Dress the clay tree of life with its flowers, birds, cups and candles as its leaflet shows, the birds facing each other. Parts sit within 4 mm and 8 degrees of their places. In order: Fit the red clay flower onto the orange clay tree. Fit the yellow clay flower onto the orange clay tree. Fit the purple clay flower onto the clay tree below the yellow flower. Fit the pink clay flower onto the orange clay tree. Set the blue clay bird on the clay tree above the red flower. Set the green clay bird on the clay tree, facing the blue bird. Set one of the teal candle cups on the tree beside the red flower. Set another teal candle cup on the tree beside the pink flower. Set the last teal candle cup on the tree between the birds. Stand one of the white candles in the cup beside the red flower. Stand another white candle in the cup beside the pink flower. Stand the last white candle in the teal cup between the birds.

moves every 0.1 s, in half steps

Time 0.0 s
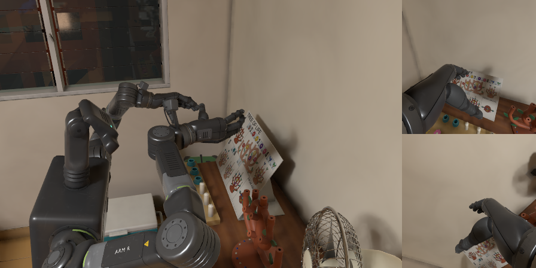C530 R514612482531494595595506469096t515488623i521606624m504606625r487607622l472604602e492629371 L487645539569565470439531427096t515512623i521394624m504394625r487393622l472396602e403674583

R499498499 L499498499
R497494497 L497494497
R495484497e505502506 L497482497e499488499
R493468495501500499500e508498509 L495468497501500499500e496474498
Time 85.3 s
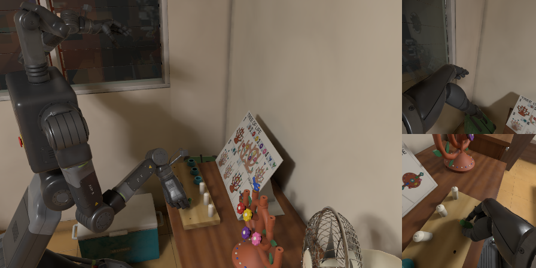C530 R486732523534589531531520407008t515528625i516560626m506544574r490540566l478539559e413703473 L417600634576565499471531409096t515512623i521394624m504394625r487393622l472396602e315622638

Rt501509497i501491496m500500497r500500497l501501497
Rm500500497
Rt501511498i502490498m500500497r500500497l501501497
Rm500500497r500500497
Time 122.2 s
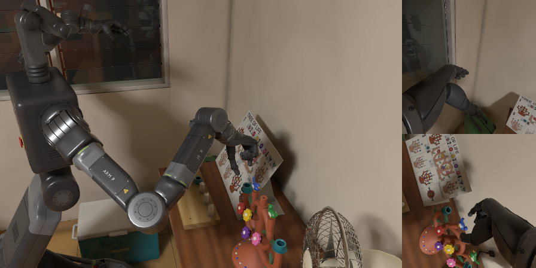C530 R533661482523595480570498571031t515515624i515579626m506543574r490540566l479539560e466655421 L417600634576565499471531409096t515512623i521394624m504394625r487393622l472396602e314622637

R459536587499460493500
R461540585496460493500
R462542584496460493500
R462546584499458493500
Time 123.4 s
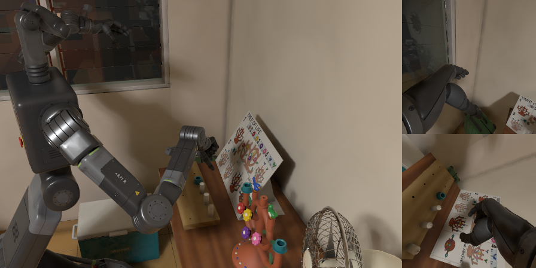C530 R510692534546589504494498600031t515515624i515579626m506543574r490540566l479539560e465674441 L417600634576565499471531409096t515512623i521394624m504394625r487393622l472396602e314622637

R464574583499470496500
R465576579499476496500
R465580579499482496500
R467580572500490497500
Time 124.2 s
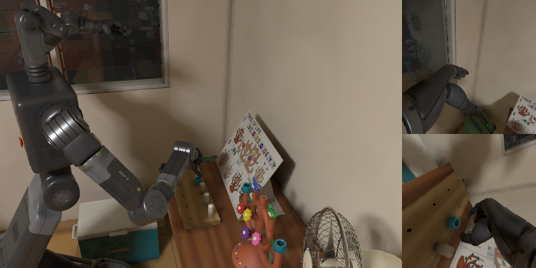C530 R497723562547587513473500596031t515515624i515579626m506543574r490540566l479539560e458685461 L417600635576565499471531409096t515512623i521394624m504394625r487393622l472396602e314622637

R500516500
hold
R500498497500498500500
hold
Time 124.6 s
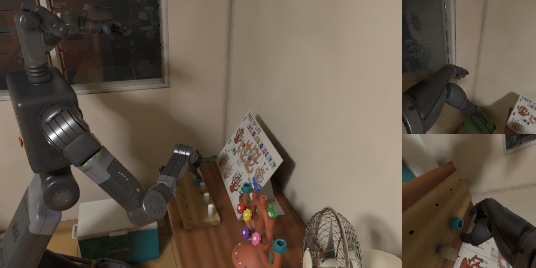C530 R497725562547587513473500596031t515515624i515579626m506543574r490540566l479539560e458686461 L417600634576565499471531409096t515512623i521394624m504394625r487393622l472396602e314622637

hold
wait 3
R502498496
hold
hold
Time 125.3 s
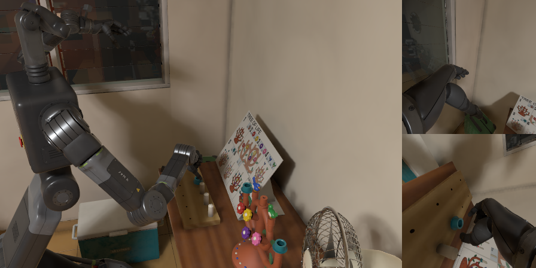C530 R497725562547587513472500596031t515515624i515579626m506543574r490540566l479539560e458685460 L417600635576565499471531409096t515512623i521394624m504394625r487393622l472396602e314622637

hold
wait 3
R501520499t500505500i500494500
R500540500
R499542499t500505500i500494500
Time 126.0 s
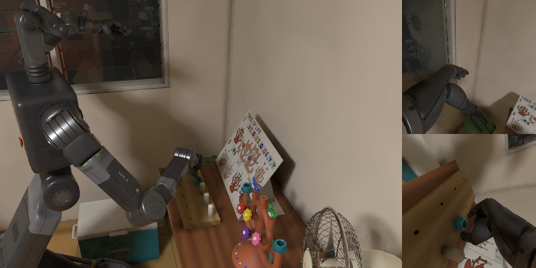C530 R497729562547587513472500596026t515518625i515574626m507543574r490540566l479539560e457686461 L417600635576565499471531409096t515512623i521394624m504394625r487393622l472396602e314622637

R499526499t500504500i500494500
R500512497t500504500i500494500
R501506499t500504500i500493500
Rt500505500i500493500
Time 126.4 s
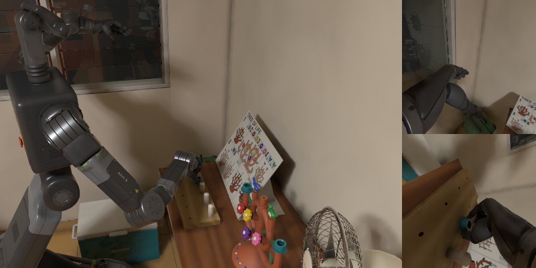C530 R497732562547587514472500596018t515523625i515568626m507543574r490540566l479539560e456687461 L417600635576565499471531409096t515512623i521394624m504394625r487393622l472396602e314622637

Rt500505500i500496500
Rt500503499i500495498
Rt500507498i501491497m500500498r500500498l500500498
Rt501509498i502490497m500500497r500500497l501500497
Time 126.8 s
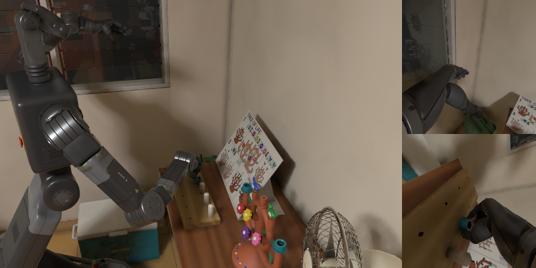C530 R497732562547587514472500596016t515524624i515565625m507543573r490540565l479539559e456687461 L417600635576565499471531409096t515512623i521394624m504394625r487393622l472396602e314622637

Rt501510498m500500497
Rm500500497r500500497l501500497
Ri501491498m500500497r500500497
Rm500500497l500500497
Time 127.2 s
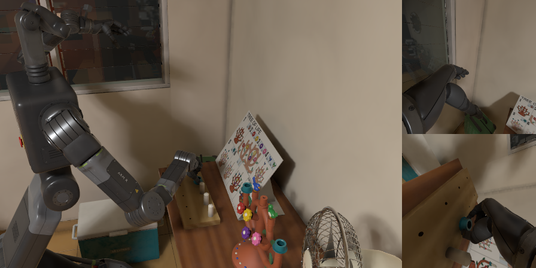C530 R497732562547587513472500596015t515524624i515565626m507543569r490540561l479539555e456687461 L417600635576565499471531409096t515512623i521394624m504394625r487393622l472396602e314622637

R500488497m500500497r500500497e494504500
R500470497e499500499
R499452496t500508498m500500497r500501497l500501498e506494495
R499438490
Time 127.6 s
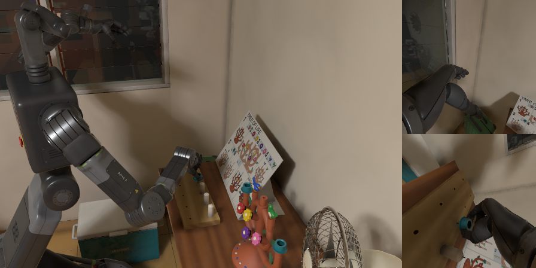C530 R497728562547587514472500596015t516525624i515566626m507544566r490540559l479539553e456687461 L417600635576565499471531409096t515512623i521394624m504394625r487393622l472396602e314622637

R496428471500504500500
R493418447500506500500m500501498r499501499l500501499
R493416423500510500500
R497420409500514500500
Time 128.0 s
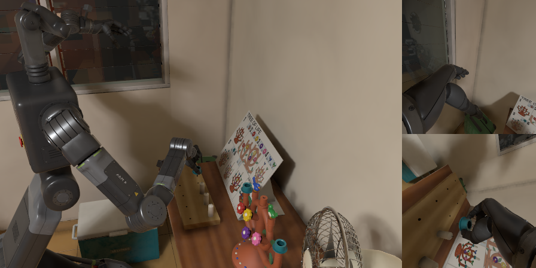C530 R496712553548587512476500597016t515524624i515565626m507544563r490542557l478541552e458683452 L417600635576565499471531409096t515512623i521394624m504394625r487393622l472396602e314622637

R505426403501516501500m500501499r500501499l500501499
R512428399500518500500
R519432401499520501500
R525434401499524501500
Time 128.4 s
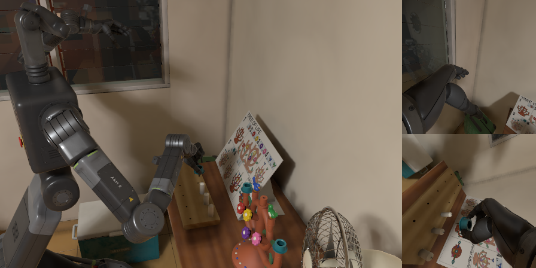C530 R498696531549587505490500599016t515524624i515565626m507545563r490542556l478542551e459677436 L417600634576565499471531409096t515512623i521394624m504394625r487393622l472396602e314622637

R530436401499524501500
R534438403500524500500
R541438402500524500500e491444433
R544440405499524501500e491444439
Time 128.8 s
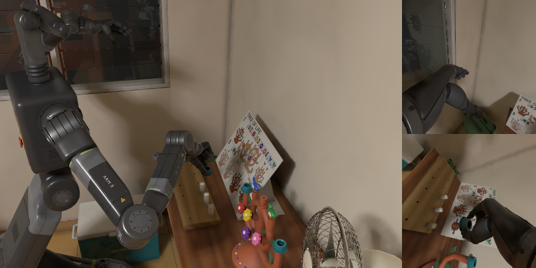C530 R506684511549587497506499600016t515524624i515565626m507545562r490542556l478542551e458666421 L417600634576565499471531409096t515512623i521394624m504394625r487393622l472396602e314622638

R550438405499524501500e491440441
R555442408500524500500
R559444410500524500500
R562446410500522500500
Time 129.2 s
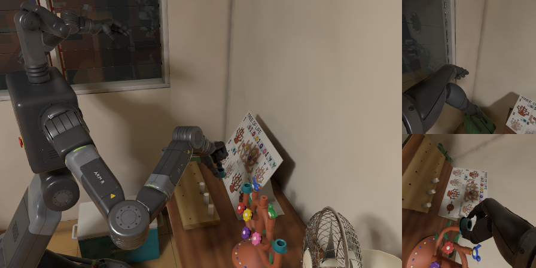C530 R516673493548587490522499598016t515524624i515565626m507545562r490542556l478542551e456654410 L417600634576565499471531409096t515512623i521394624m504394625r487393622l472396602e314622638

R566448412499520501500
R573450414499518501500
R577454418499516499500
R581458420499514499500
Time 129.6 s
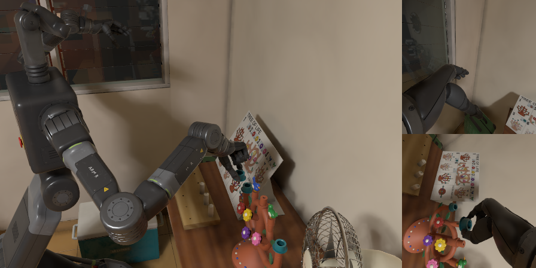C530 R531663476546587484534500594016t515524624i515565626m507545562r490542556l478542551e455644405 L417600634576565499471531409096t515512623i521394624m504394625r487393622l472396602e314622637

R583470424499510499500
R582486433500506500500
R565506453
R541522474
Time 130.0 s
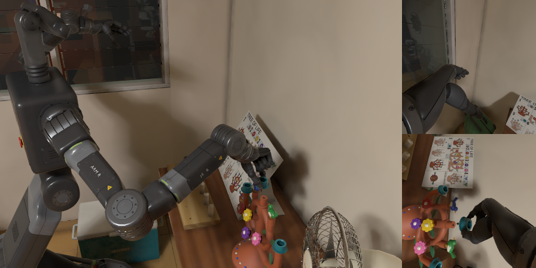C530 R546662464545587482537500593016t515524624i515565626m507545562r490542556l478542551e458643407 L417600634576565499471531410096t515512623i521394624m504394625r487393622l472396602e314622637

R518524490
R503516497
hold
hold
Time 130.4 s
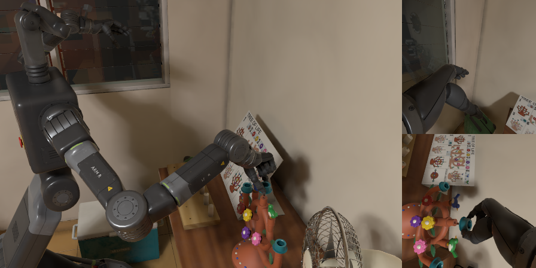C530 R547664463546587482537500593016t515524624i515565626m507545562r490542556l478542551e458644407 L417600634576565499471531410096t515512623i521394624m504394625r487393622l472396602e314622637

hold
R501500501
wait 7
R500498503
hold
R500498503
hold
hold
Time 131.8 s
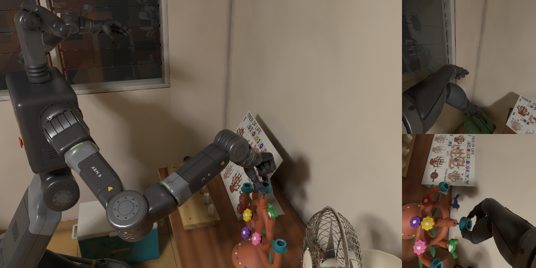C530 R547664463546587482537500593016t515524624i515565626m507545562r490542556l478542551e458644407 L417600634576565499471531410096t515512623i521394624m504394625r487393622l472396602e314622637

R503504503500500503500
R504508504500500506500
R504514504
R501514501
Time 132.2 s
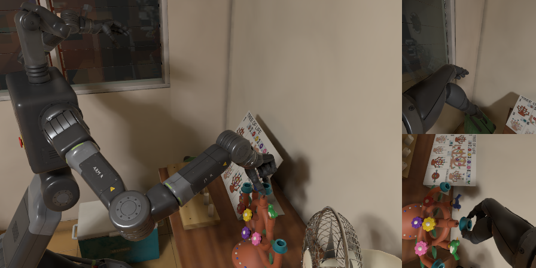C530 R547667464543588482537501593016t515524624i515565626m507545562r490542556l478542551e459645409 L417600634576565499471531409096t515512623i521394624m504394625r487393622l472396602e314622637

R499510501501500501500
R499502501
hold
hold
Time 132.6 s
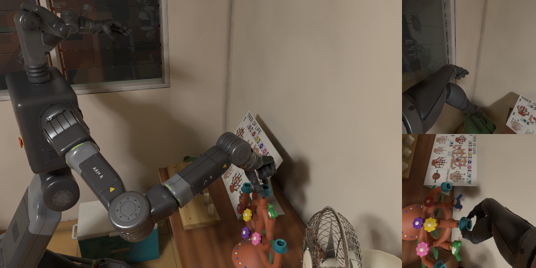C530 R547668464543589482537501593016t515524624i515565626m507545562r490542556l478542551e458646409 L417600634576565499471531410096t515512623i521394624m504394625r487393622l472396602e314622637

R501504501
R501510501
R500516500
R500514500
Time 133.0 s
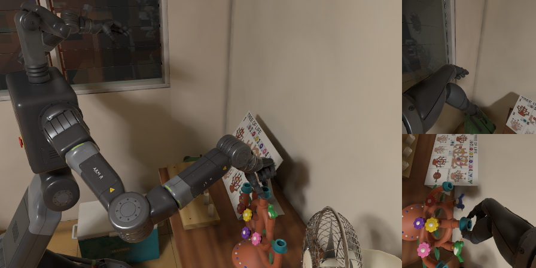C530 R547670464543589482537501593016t515524624i515565626m507545562r490542556l478542551e458646409 L417600634576565499471531410096t515512623i521394624m504394625r487393622l472396602e314622637

R500510500
R500508503
hold
hold
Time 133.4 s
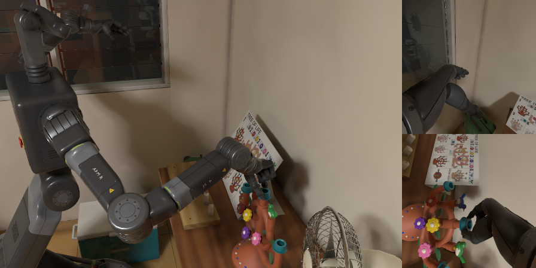C530 R547671464543589482537500593016t515524624i515565626m507545562r490542556l478542551e458647408 L417600634576565499471531410096t515512623i521394624m504394625r487393622l472396602e314622637

hold
R500500500t500506499i501493498r500501500
R500498500t500502500i500498500r500501500
Rt500499500i500501500r500499500
R501498501t500499500i500501500r500499500
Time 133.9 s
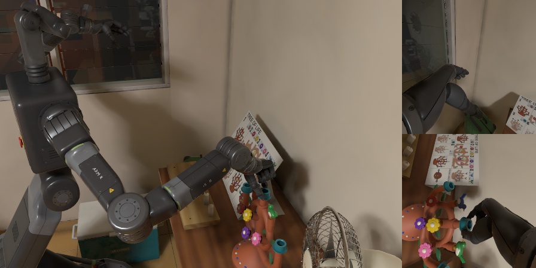C530 R547671464543589482537501593017t515523624i515566626m507545562r490543556l478542551e458647408 L417600634576565499471531409096t515512623i521394624m504394625r487393622l472396602e314622637

Rt500498500i500502500
Rt500498500i500502500
Rt500494500i500507500m500499502r500500501l500499501
Rt500494500i500509500m500499505r500498503
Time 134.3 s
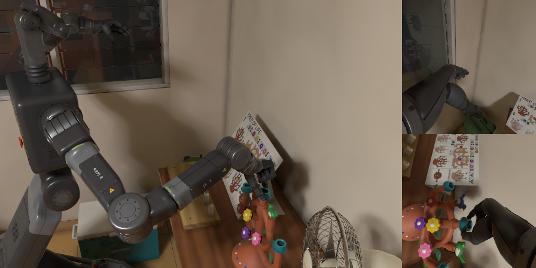C530 R547671464543589482537501593022t515520624i515569626m507545563r490542556l478541551e458647408 L417600634576565499471531409096t515512623i521394624m504394625r487393622l472396602e314622637

R500482500t500496500m500499506r500499506l501498505
R499464501t501500500m499500506l501499504
R483456517m499500506r500500503l501498504
R464462537500496500500t500501500m500499505r500500502l500500504
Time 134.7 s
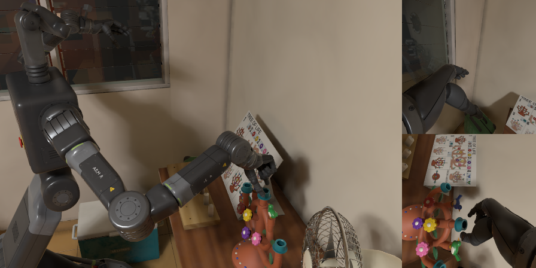C530 R546666465543589483537500593028t515517624i515577626m506544571r490541562l479539556e459645408 L417600634576565499471531410096t515512623i521394624m504394625r487393622l472396602e314622637

R443484559499490499500r500500502l500500504
R432510574500484500500m500500502r500500502e490514498
R427534583500478500500r500500502
R429544586500474500500r500500502
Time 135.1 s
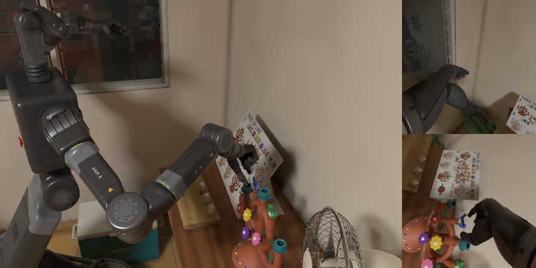C530 R533666478545588486528501596028t515517624i515577626m506543574r490541564l478539559e457647408 L417600634576565499471531410096t515512623i521394624m504394625r487393622l472396602e314622638

R435550587500470500500
R441552587501468501500
R443554590501466501500
R445556589501466499500
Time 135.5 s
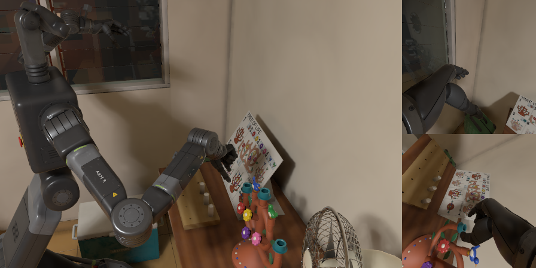C530 R521677495547588496507501600028t515517624i515577626m506544574r490541566l478539560e458654412 L417600634576565499471531409096t515512623i521394624m504394625r487393622l472396602e314622638

R449558588501466499500
R452560588500466500500
R458560588500466500500
R462562590500468500500
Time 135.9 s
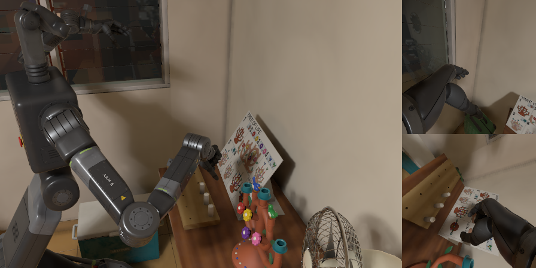C530 R512687511547588506486501599028t515517624i515577626m506544574r490541566l478539560e459664421 L417600634576565499471531409096t515512623i521394624m504394625r487393622l472396602e314622638

R465564590503470500500
R466568591503472500500
R472572589501476499500
R476574585500480500500
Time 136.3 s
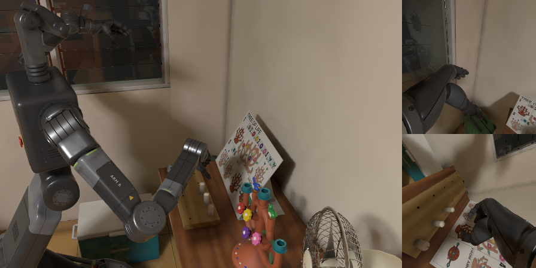C530 R505701530545588516467500594028t515517624i515577626m506544574r490541566l478539560e460674435 L417600634576565499471531409096t515512623i521394624m504394625r487393622l472396602e314622638

R483574574500486500500
R489574560
R495566537
R499548517
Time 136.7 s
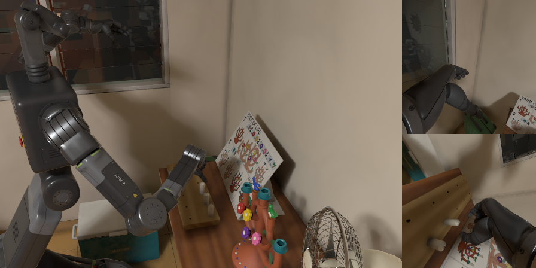C530 R501717545543588519459500591028t515517624i515577626m506544574r490541566l478539560e459681446 L417600635576565499471531409096t515512623i521394624m504394625r487393622l472396602e314622638

R500528503
hold
hold
R501498499
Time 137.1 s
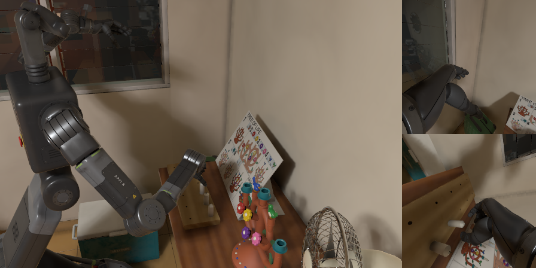C530 R501721545544588519459500591028t515517624i515577626m506544574r490541566l478539560e458682446 L417600634576565499471531409096t515512623i521394624m504394625r487393622l472396602e314622638

hold
hold
hold
hold
R502498496
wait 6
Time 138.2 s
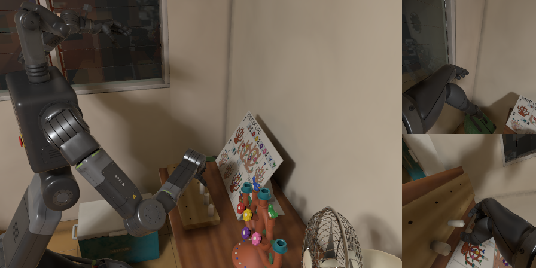C530 R501721545544588519459500591028t515517624i515577626m506544574r490541566l478539560e458682446 L417600634576565499471531409096t515512623i521394624m504394625r487393622l472396602e314622638

R500520500500498500500t500505500i500494499e491510505
R500540500
R499544499i500494500
R501528499t500504500i500496500
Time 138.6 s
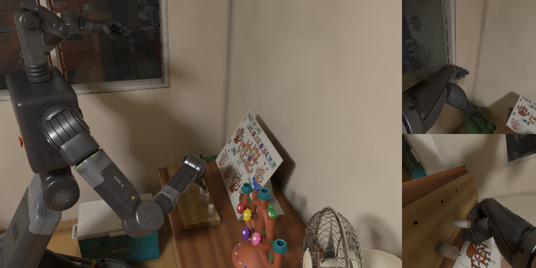C530 R501727545543588520458500591021t515522624i515572625m506544574r490541566l478539560e456684447 L417600634576565499471531409096t515512623i521394624m504394625r487393622l472396602e314622638

R500514497i500496500
Rt500504500i500495500
Rt500504500
Rt500504500i500495500
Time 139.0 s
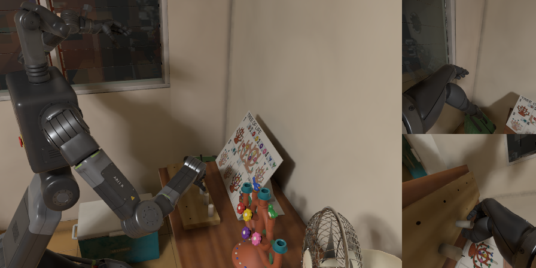C530 R501729545543588520458500591014t515526624i515567625m506544574r490541566l478539560e456684447 L417600634576565499471531409096t515512623i521394624m504394625r487393622l472396602e314622638

Rt500504500i500495500
Rt500504500i500495500
Rt500504500i500495500
Rt500501500
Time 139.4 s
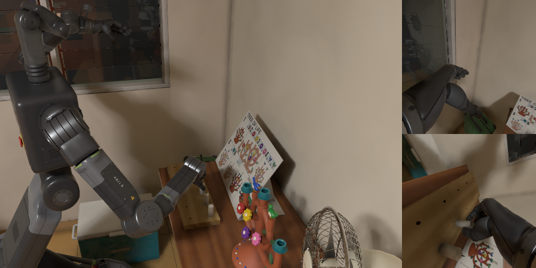C530 R501728545544588520458500591008t515530625i515562626m506544574r490541566l478539560e456684447 L417600634576565499471531409096t515512623i521394624m504394625r487393622l472396602e314622638

Rt500503499i500495499m500500499
Rt501508498i502492497m500500497r500500497l500500497
Rt501509497l501500497
Rt501511497i502491497m500500497r500500497
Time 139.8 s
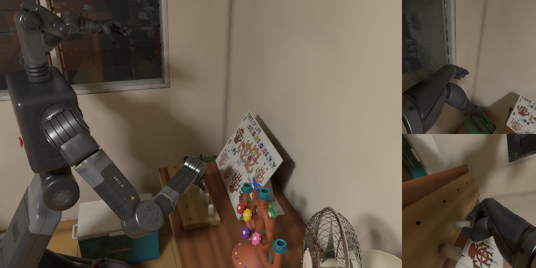C530 R501728545544588520458500591007t515530624i516561625m506544572r490541563l479539557e456684447 L417600634576565499471531409096t515512623i521394624m504394625r487393622l472396602e314622638

Rt501510498i501491498m500500497r500500497l501501498
R500488500m500500497l501500498
R500470500m500500497r500500497l500500498
R501452499m500500497r500500497l500500498
